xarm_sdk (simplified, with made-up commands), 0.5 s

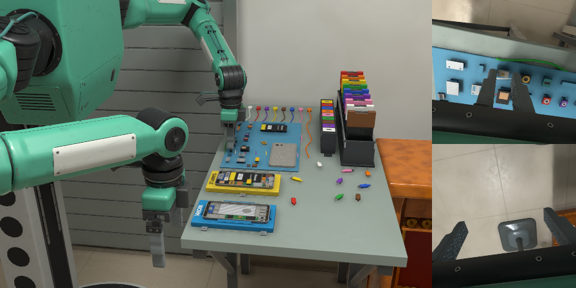R 395 -359 149, 0 0 -100, 0 100 0, 110. L 401 319 34, -1 -1 -100, -2 100 -1, 22. Base. Camera 626 -1062 666, -18 89 -41, 98 18 -3
right.set_servo_cartesian([394.7, -359.4, 148.9, -180.0, -0.1, 180.0])
right.set_gripper_position(850)
left.set_servo_cartesian([401.0, 318.9, 34.1, -179.7, -0.3, -179.0])
left.set_gripper_position(166)
base.move(0.0, 0.0, 0.0)

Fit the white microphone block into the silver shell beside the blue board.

right.set_servo_cartesian([394.5, -359.4, 148.9, -179.9, -0.2, 180.0])
left.set_servo_cartesian([401.3, 317.2, 34.2, -179.7, -0.3, -179.3])
